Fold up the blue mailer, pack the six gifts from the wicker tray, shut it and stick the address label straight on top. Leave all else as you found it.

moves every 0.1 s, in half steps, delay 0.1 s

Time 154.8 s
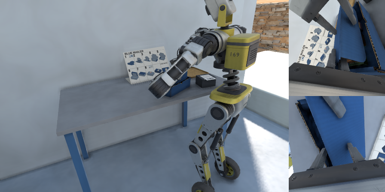C525 R552617573480595522434470569071e607547615 L532615564518526595518594471023e511582443

R509502491e500494500 L498504498
Re500498500 L499500494500500500497
L494494473
L490486451
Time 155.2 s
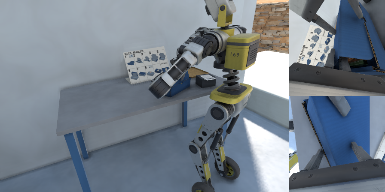C525 R553617572482596519434474570084e607547615 L532615562518526595519594471014e512580441

L487482439
L487480437
L483474436
L480468434500500500505
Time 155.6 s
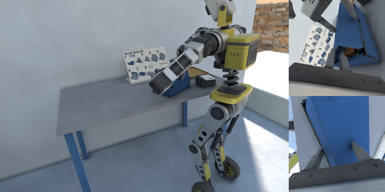C525 R553617572482596519434473570084e607547615 L528611548518526595519594471014e513567431

L475456436
L477450444500502500500
L485464469500502500497
L491486491
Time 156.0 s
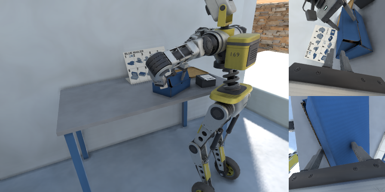C525 R553617572482596519434473570084e607547615 L524602537519527595518594470019e509540431

hold
R500504500498500498500
R504512496493500493500
R507522493489500489500
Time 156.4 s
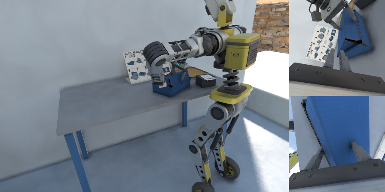C525 R553618572483597518433476570084e608547616 L524601537519526595518594471016e509540431

R507526493485500485500
R506524495483500483500
R504522496481500484500
R502520496483500484500
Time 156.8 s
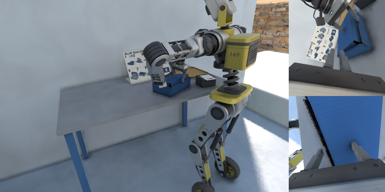C525 R554623571494600506431492572084e608551616 L524602537519526595518594470016e509540431

R502516498489500491500
R500514498
hold
hold
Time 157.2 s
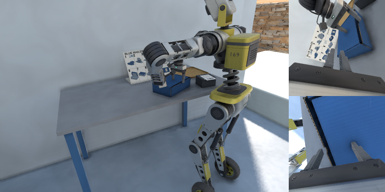C525 R554625570498600501431498572084e608553616 L524602537519526595518594470016e509540431

R500502500500500498500
hold
hold
R500466500
